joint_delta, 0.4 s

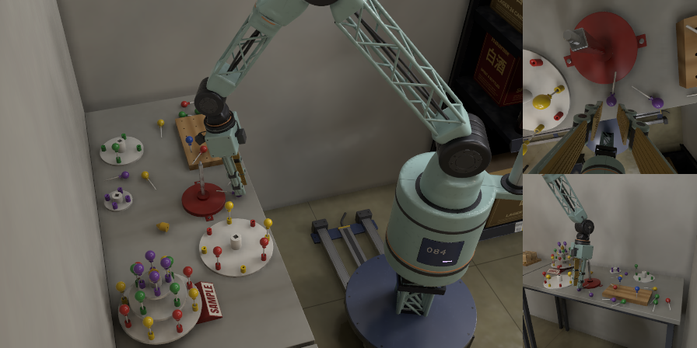R joints 90 37 112 1 44 -2, 34 -637 57, 2 22 -98, -100 -1 -2, 34. Torso joints 50. Base. Camera 1372 -430 1397, -72 -7 -69, -11 99 0

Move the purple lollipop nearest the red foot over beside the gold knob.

R495499505487490514500 B500500500
